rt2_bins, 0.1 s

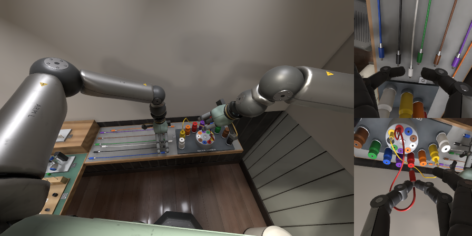R 520 -117 1096, 46 26 -85, -48 88 0, 1, tips 0 -9 145, 23 41 147, 0 10 147, -23 41 147. L 542 128 909, 0 0 -100, 97 23 0, 25, tips 0 22 129, 23 -103 129, 0 -20 131, -23 -102 129. Base. Camera 136 6 1507, 69 6 -72, 8 -100 0

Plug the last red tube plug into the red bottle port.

0 139 134 132 127 129 112 255 128 128 128 128 128 128 128 128 128 128 128 128 128 128 128 128 128 128 204 128 128 128 128 128 128 128 128 128 128 128 128 128 128 128
